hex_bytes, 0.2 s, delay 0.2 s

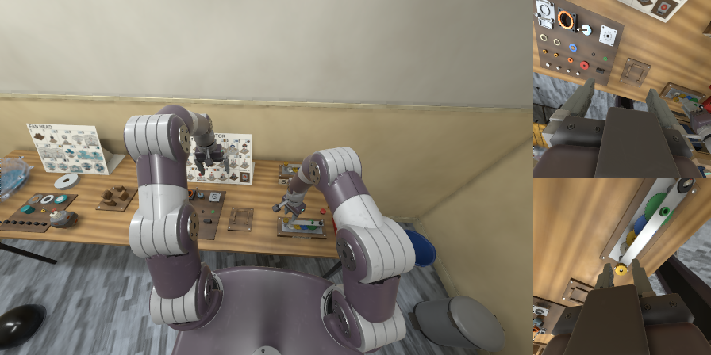R 113 741 397, 0 100 0, 65 0 -76, 35. L -215 556 504, 0 100 0, 100 0 9, 94. Base. Camera 861, 0 77 64, 100 0 0

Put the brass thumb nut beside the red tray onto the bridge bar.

9C39548367FF8023B39BB800800800800800800000800800800
